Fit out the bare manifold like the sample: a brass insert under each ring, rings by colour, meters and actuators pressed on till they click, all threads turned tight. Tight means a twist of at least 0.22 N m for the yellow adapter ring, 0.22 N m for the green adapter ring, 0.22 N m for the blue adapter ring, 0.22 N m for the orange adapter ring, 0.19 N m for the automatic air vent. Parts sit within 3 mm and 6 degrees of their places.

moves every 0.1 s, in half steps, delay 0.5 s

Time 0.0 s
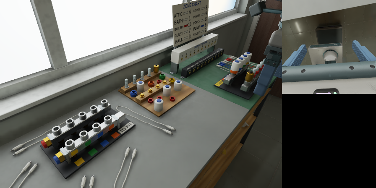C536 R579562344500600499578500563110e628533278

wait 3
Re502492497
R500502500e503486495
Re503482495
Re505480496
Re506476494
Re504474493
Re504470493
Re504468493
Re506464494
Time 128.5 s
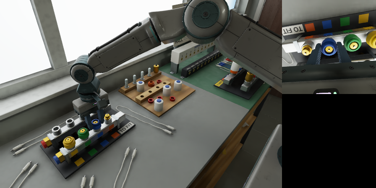C536 R460625374500600500414500449036e539528364

R501506498499612502500
R501506498499612502500
R501506498499614502500
R501506498499614502500
R501506498498612499500
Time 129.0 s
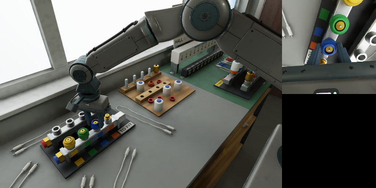C536 R460625374500600500412500548036e536526357

R502506497498612499500
R501506496498614499500
R501506496497614500500
R501506496497612500500
R501506496497612500500
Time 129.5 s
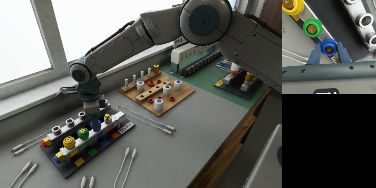C536 R460625374500600500495500600036e534524349

R501506496497612500500
R501506496497614500500
R501506496497614500500
R501506496499612502500
R501506496499612502500
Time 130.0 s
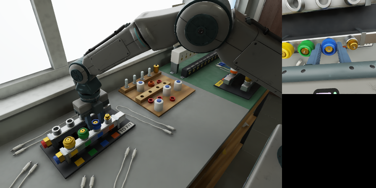C536 R460625374500600501583499556036e531525342

R501506496499614502500
R501506496499614502500
R501506496497612500500
R501506496497612500500
R501506496498612499500
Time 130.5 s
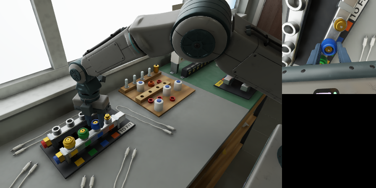C536 R460625375500600501591500458036e528527335

R501506496498614499500
R501506496498606499500
R501506496498568499500
hold
hold
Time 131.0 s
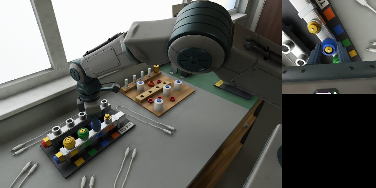C536 R460625375500600500511500401036e526530328

hold
R501506496497500500510
R501506496497500500508
hold
hold
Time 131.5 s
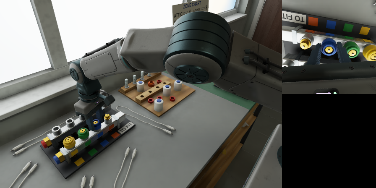C536 R460625375500600501452501412036e525531325

R500498500500476500500
R500500500500432500500
R500500500502400501500
R500498500502388501500
R500498500500386500500
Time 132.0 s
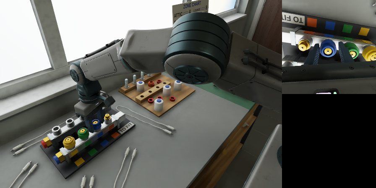C536 R460626374500600500452500412044e525532326

R500498500500386500500
R502500501500388500500
R500500500500388500500
R500498500500386500500
R500500500500386500500
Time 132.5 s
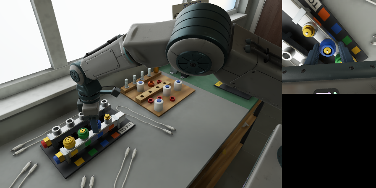C536 R460626374500600500524500403044e526529329

R502500501500388500500
R500500500500388500500
R500498500500386500500
R500498500500386500500
R502500501500388500500
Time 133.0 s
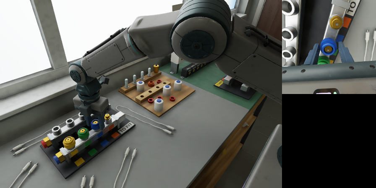C536 R460626374500600500599500483044e529526338

R500500500500388500500
R500500500500388500500
R500500500500388500500
R502500501500386500500
R502500501500386500500
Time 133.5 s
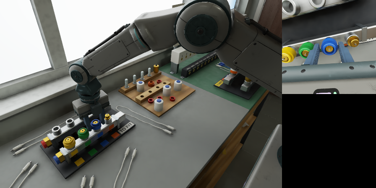C536 R460626374500600500564500577044e532525346

R500500500500388500500
R500500500502388501500
R499498502502388501500
R500498500500388500500
R499500502500386500500
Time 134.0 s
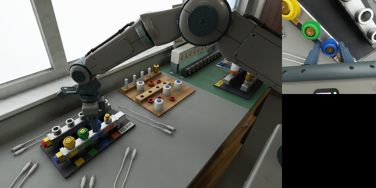C536 R460626374500600500475500597044e535525352

R502500501500386500500
R502500501500388500500
R500500500502388501500
R500500500503386500500
R502500501501386498500
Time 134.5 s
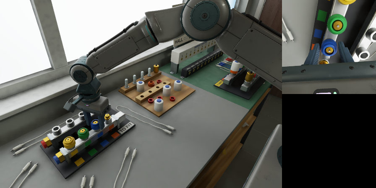C536 R460626374500600500404500528044e537527360

R500500500500412500500
R500500500500458500500
hold
R500500500500500500500
hold
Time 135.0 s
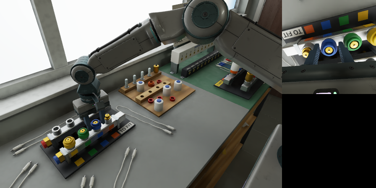C536 R460626374500600500436500423044e540531368

hold
R500500500500500500487
hold
hold
hold
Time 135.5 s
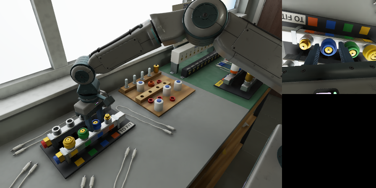C536 R460626374500600500452500412044e541531369

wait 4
R500498500500526500493
R500498500499570502504
R500500500499600502500
R501500498499612502500
R501500498499614502500
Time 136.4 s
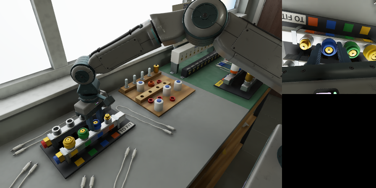C536 R460626374500600500452500412036e540531369

R501500498499612502500
R501500498499612502500
R501500498499614502500
R501500498499614502500
R501500498500612500500
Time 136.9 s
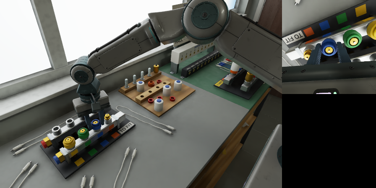C536 R460626374500600500405500469036e539528363

R501500498500612500500
R501500498499614502500
R501500498500614500500
R501500498500614500500
R501500496498612499500
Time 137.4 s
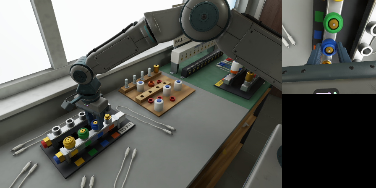C536 R460626374500600500426500567036e536526356

R501500496498612499500
R501500496499614502500
R501500496499614502500
R501500496497612500500
R501500496497612500500
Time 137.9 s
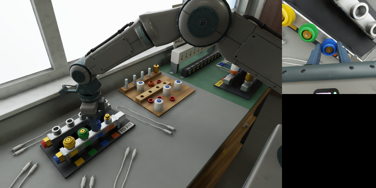C536 R460626374500600500521500598036e533525349

R501500496497614500500
R501500496499614502500
R501500496499612502500
R501500496500612500500
R501500496500612500500
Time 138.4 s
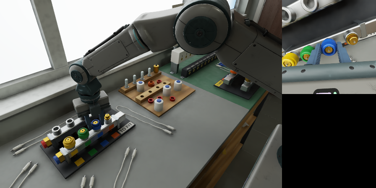C536 R460626374500600501595500531036e530525341

R501500496500614500500
R501500496498614499500e489516466
R501500496498612499500
R501500496498612499500
R501500496498612499500
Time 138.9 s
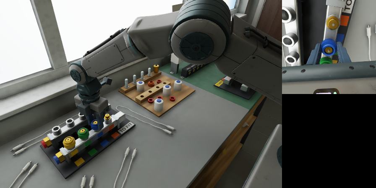C536 R460626374500600500581500441036e528527335

R501500496498588499500
R501500496498544499500
hold
hold
R501500496500498500510
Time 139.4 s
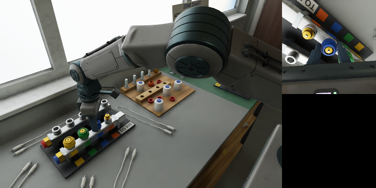C536 R460626375500600500490500401036e526531327

R501500496500498500508
R501500498500492500500
R501500498498454499500
R502500501500412500500
R502500501500390500500
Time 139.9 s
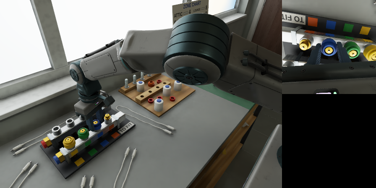C536 R460626374500600500451500413041e525532325

R500500500500386500500
R499498502500386500500
R500498500500386500500
R502500501500388500500
R500500500499388502500
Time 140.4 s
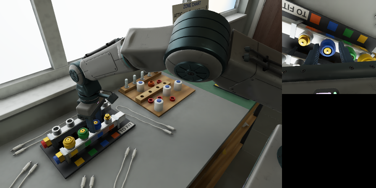C536 R460626374500600500482500402044e526530327

R500500500500386500500
R502498501500386500500
R500498500500388500500
R500498500500388500500
R500500500500386500500
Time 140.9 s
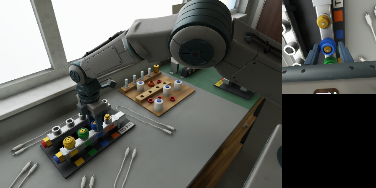C536 R460626374500600500583500444044e529527336

R502500501500386500500
R502500501500388500500
R500500500500388500500
R500500500500388500500
R500500500500388500500
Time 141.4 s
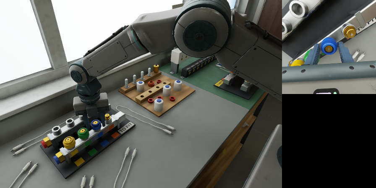C536 R460626374500600500590500544044e531525343

R502498501502386501500
R499498502502386501500
R500498500500388500500
R500500500500388500500
R500500500500388500500
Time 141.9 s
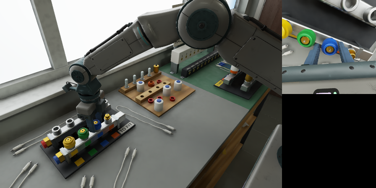C536 R460626374500600500507500600044e534525351

R502500501501388498500
R502500501500386500500
R500500500500386500500
R500500500502388501500
R500500500502388501500
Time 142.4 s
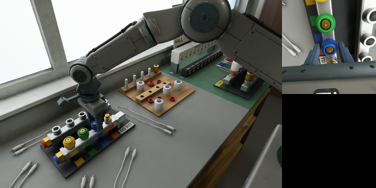C536 R460626374500600500417500556044e537526359

R500500500500386500500
R500500503500394500500
R500500503500434500500
R501500498500476500500
hold
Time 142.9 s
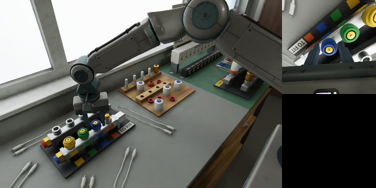C536 R460626374500600500406500466044e539529364

hold
R500500500500500500487
hold
R500500500
hold
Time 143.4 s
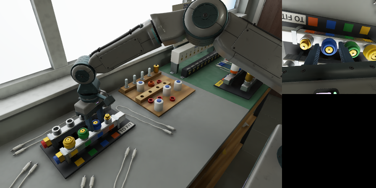C536 R460626374500600500452500412044e541531369

R500500500500508500492
R500500500500548500500
R500500500500590500500
R500500500500608500500
R500500500499612502500
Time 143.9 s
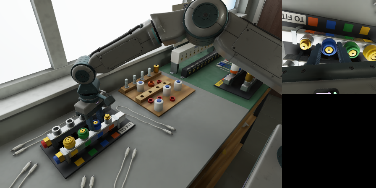C536 R460626374500600500452500412037e541531369

R500500500499614502500
R500500500499614502500
R501500498499612502500
R501500498500612500500
R501500498500612500500
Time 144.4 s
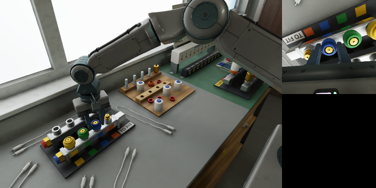C536 R460626374500600500405500469036e539529364

R501500498500614500500
R501500498500614500500
R501500498500612500500
R501500498500612500500
R502500497500614500500
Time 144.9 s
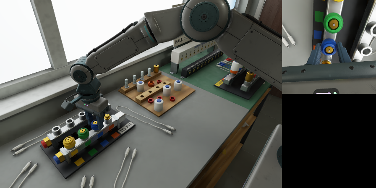C536 R460626374500600500419500558036e537526358

R502500497497614500500
R502500497497612500500
R502500497498612499500
R501500496498614499500
R501500496497614500500
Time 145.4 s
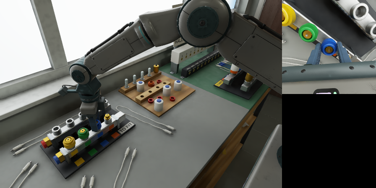C536 R460626374500600500510500600036e534525351

R501500496499612502500
R501502496500612500500
R501502496500612500500
R501502496499614502500
R501502496499614502500
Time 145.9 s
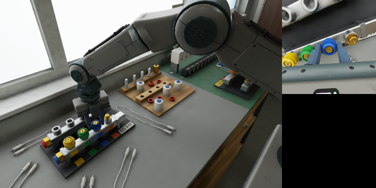C536 R460626375500600500595500531036e531525342

R501502496500612500500
R501502496498612499500
R501502496498612499500
R501502496498610499500
R501502496498590499500e490516474
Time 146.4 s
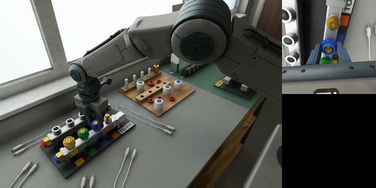C536 R460626375500600500581500441036e529527336

R501502496498570499500
R501502496497560500500
R501502496497554500500
R501502496498534499500
hold
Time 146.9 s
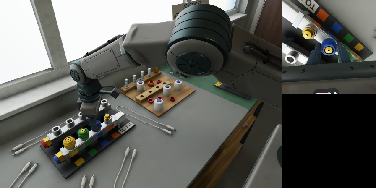C536 R460626375500600501487501401036e526530328

hold
hold
R501502496500502500510
R501502496499502502508
hold
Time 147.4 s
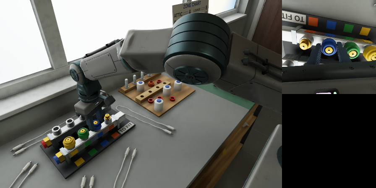C536 R460626374500600501452500412036e525532325

R500500500498500499500
R502488501
R502468501
R510448516500492500500
R525438540500480500500
R541442571500460500500
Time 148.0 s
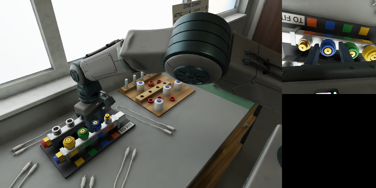C536 R460626374499600500452500413044e525532325

R557454596500436500500
R564470606500418500504
R562482605500412500500
R557490599500410500500
R555494592502408501500
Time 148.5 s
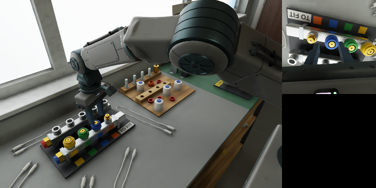C536 R463615379500600500461500408044e529524330

R555496589502408501500
R552500586500408500500
R549504587500408500500
R548506584500408500500
R550506582502410501500
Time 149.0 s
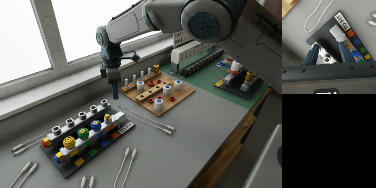C536 R479609407500600500536500407048e538518349

R550508582502410501500
R552512586501408498500
R553516588501408498500
R555522592500408500500
R557528596500410500500
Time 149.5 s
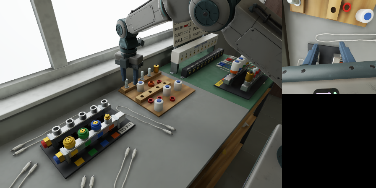C536 R491609427500600500590500457048e545519364

R556538597502412501500
R555550595502418501500
R546556574500434500500
R528554545500454500500
R510538520502474501500
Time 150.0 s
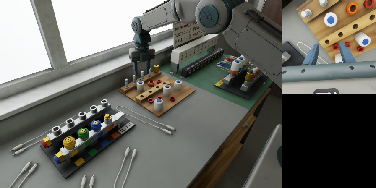C536 R505613450500600500592500539048e554528382

R502516507503490500500
hold
hold
hold
R498522499
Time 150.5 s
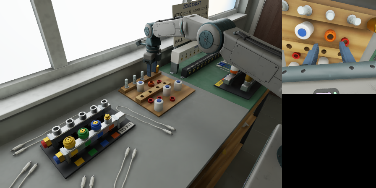C536 R518626471500600499549501587048e562550397

R497546498
R496560499
R497556500
R500546500
R500532500
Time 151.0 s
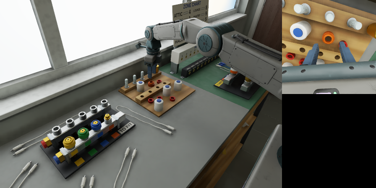C536 R518628472500600500545500589048e562553398

R500516500
hold
hold
hold
R500498500500500500482
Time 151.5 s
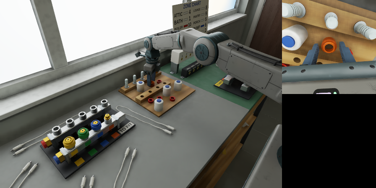C536 R517642472500600500545500589048e562561399

hold
hold
hold
R501490498
R498470496500500500492
R491442483500484500500
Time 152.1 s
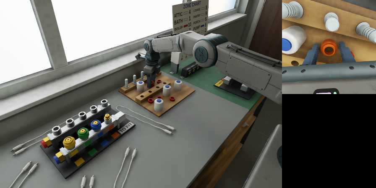C536 R517643472500600500545500589036e562562399

R480416464500454500500
R469408442500430500500
R461416426500418500500
R456434420500414500500
R456446420498412499500
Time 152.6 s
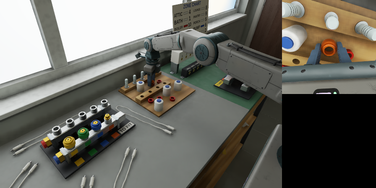C536 R517639471500600500544500590036e561555398

R458458421500412497500
R458464424501410498500
R458470424500410500500e496456466
R460474425500412500500
R460478425500412500500
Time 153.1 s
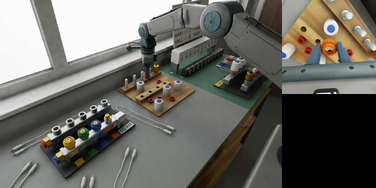C536 R508618454500600500477500597036e561529388

R460480425500412500500
R460484425498412499500
R457486423498412499500
R455490421500412500500
R456494420500412500500
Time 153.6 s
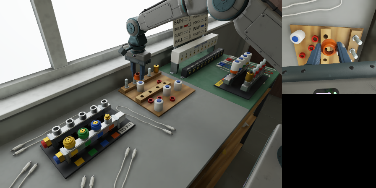C536 R496610433500600501413500549036e560518380

R453498414500412500500
R449504409500410500500
R449514406500414500500
R449526406500420500500
R457538423499434502500
